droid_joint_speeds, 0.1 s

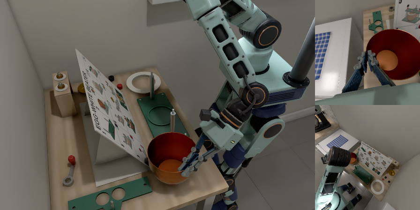R joints -3 51 64 133 -119 69 -48, 398 345 117, 66 19 -72, 26 -96 -2, 5. Torso joints 422. Base. Camera 574 720 758, -17 -70 -69, -97 24 0

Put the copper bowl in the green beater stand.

[0.08, -0.13, 0.10, 0.01, 0.14, -0.07, -0.08, 1.00, 0.000, 0.000, 0.000, 0.00]
